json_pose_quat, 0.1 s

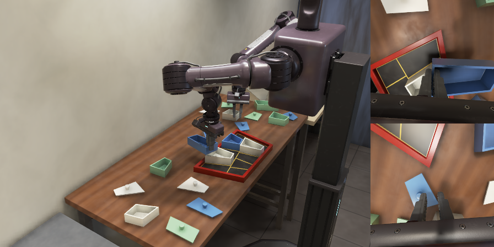R 414 -254 930, -1 0 -100, 90 43 0, 20. L 353 122 951, 0 0 -100, 95 -32 0, 3. Base. Camera -284 1244 1739, 50 -73 -46, -83 -56 -1
{"right": {"position": [0.414, -0.254, 0.930], "rotation": [0.003, -0.535, -0.845, 0.000], "gripper": 0.020}, "left": {"position": [0.353, 0.122, 0.951], "rotation": [0.001, 0.811, 0.585, 0.001], "gripper": 0.003}, "base": [0.000, 0.000, 0.000]}

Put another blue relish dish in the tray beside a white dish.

{"right": {"position": [0.459, -0.297, 0.928], "rotation": [0.000, -0.634, -0.774, -0.001]}, "left": {"position": [0.316, 0.123, 0.950], "rotation": [0.000, 0.745, 0.667, 0.001], "gripper": 0.000}}
